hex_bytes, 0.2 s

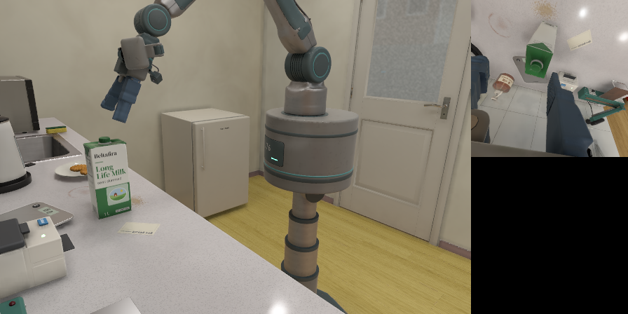R -287 138 800, -32 91 -27, 63 -1 -77, 90. Camera 400, 0 29 96, 100 -1 0

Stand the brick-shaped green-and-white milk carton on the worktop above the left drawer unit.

7F17E5891800800800000
